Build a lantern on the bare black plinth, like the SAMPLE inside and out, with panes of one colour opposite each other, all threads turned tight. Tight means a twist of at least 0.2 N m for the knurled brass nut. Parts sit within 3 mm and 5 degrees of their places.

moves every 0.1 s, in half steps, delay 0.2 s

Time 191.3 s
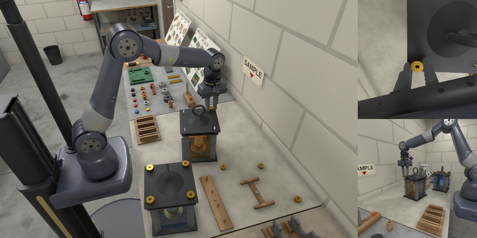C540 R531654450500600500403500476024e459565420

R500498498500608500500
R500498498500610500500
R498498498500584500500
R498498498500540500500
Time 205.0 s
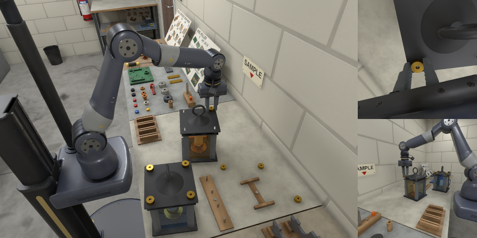C540 R531655450500600500400500493024e459566420

R500498500500546498500
R500498498500536500500
R500498498500528500500
R500498498500518498500
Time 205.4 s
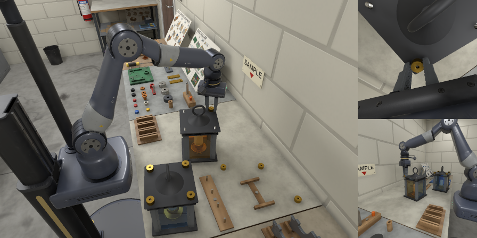C540 R531655450500600499406500534024e459565420

hold
R500498498500500500500
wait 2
R500498498500518500500
R500498498500534500500
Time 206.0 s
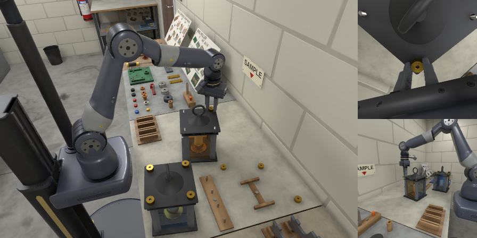C540 R531655450500600499410500544024e459565420

R500498498500526500500
R500498498500512500500
hold
hold
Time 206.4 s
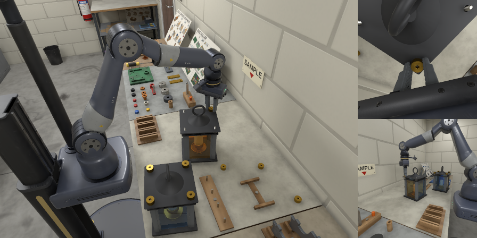C540 R531655450500600499418500557024e459566421

R500498498500502498517
hold
hold
R498500498
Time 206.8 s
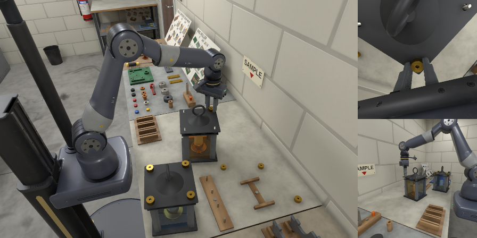C540 R531655450500600499419500558026e459566421

hold
hold
R498486498
R498464498500496500500
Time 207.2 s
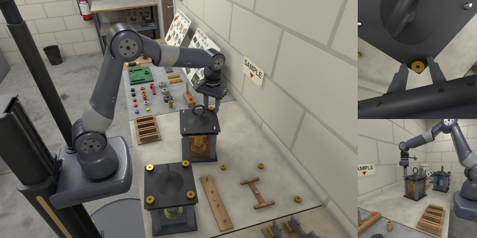C540 R531655450500600499419501559041e459565420

R507452490500484500500
R526454476500468500500
R547480457500456500500
R564522442500454500500
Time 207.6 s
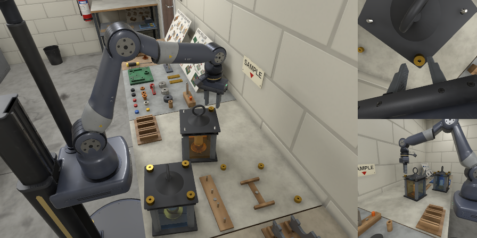C540 R533647449501600499414501551041e458565420

R575550433500452500500
R575558431500452500500
R575558429500452500500
R577558429500452500500
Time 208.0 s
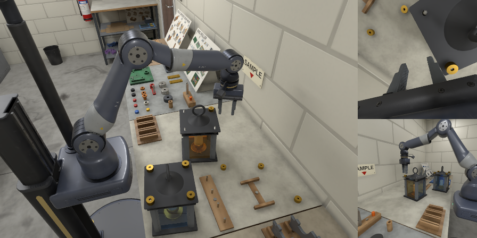C540 R547653436500600499402500518041e467570417

R575556431500452498500
R575556431500452498500
R575560431500452500500
R571564435500452500500
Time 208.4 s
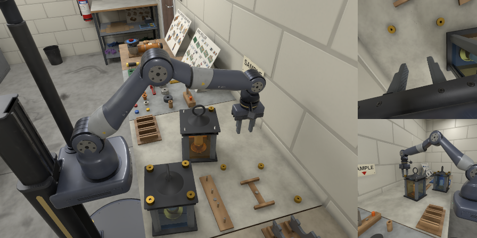C540 R564665421500600500402500482041e482583412

R558574446500452498500
R541586463500456498500
R523580480500466498500
R509562491500476498500
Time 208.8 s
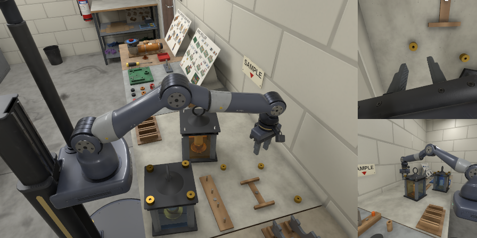C540 R579681408499600500415499448041e496602406

R500534498498486498500
R498512500
hold
hold
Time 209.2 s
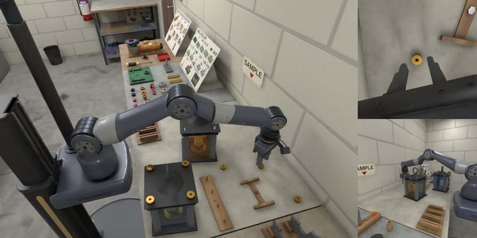C540 R581693406500600499424499435041e500611404

R498516500
R498532500
R498538500
R500528500
R498518500
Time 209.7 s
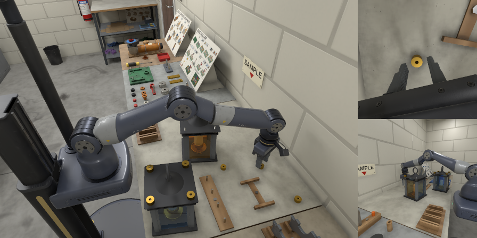C540 R581697407500600499424499435041e501613405

hold
hold
hold
R498498500502500500460
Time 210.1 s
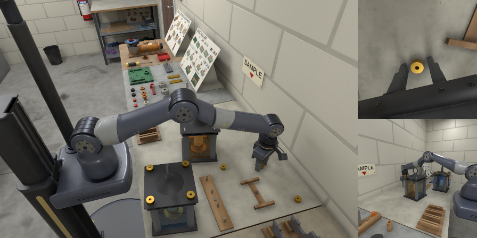C540 R581701407500600499424499435041e501616405

hold
R498498498500500500500
hold
hold
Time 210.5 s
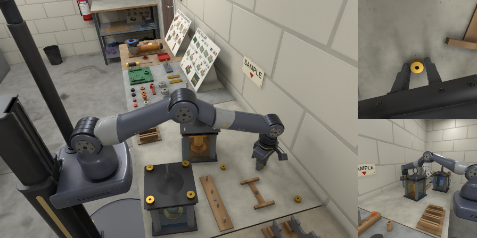C540 R581701407500600500424500435026e501615404

hold
R498494500500498500500
R498474500500488500500
R496448500500472500500
R486418497500450500500
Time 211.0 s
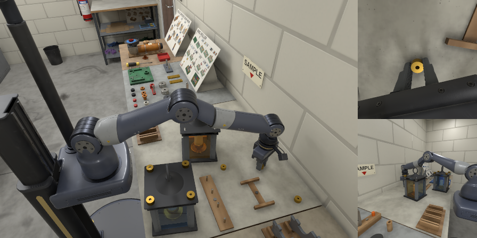C540 R581701407500600500424499435024e501615404

R470398492500432500500
R447396486500420500500
R425410481500414500500
R407428478500412500500
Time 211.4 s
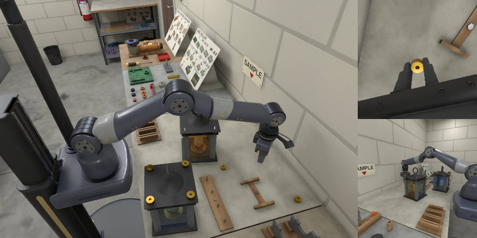C540 R578685406500600499451500413024e497604404

R397444477500414502500
R391452481500414502500
R387454488500414502500
R386454500500412502500
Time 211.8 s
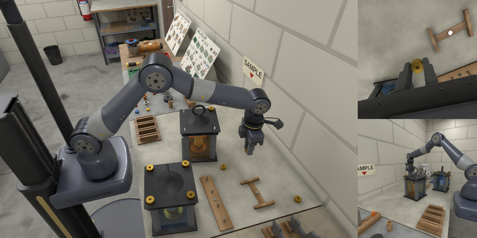C540 R559669402501600500514500401024e481580402

R389452514500410500500
R394452529500412500500
R395454541500412502500
R398454551500414502500
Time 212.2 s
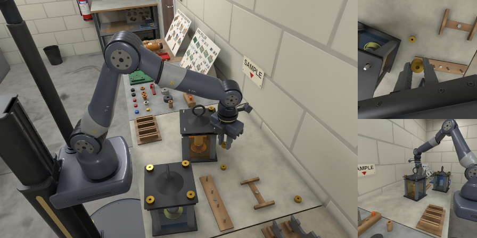C540 R535659401501600500572499431024e460564402

R404456558500416502500
R410462558500420500500
R418470555500424500500
R445494536500440502500
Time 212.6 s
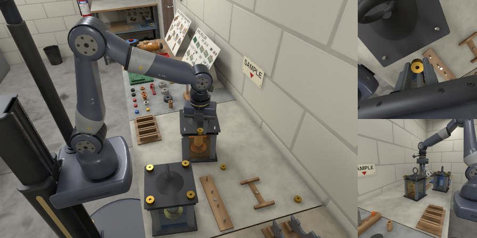C540 R513650412500600500599500488024e438555404

R477518516502462502500
R496520504502482502500
R500506500500494500500
hold
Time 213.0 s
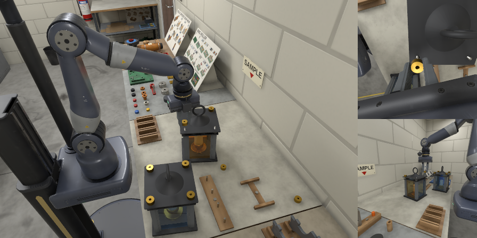C540 R501648420500600500595500533024e428553405

hold
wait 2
R500500500
hold
hold
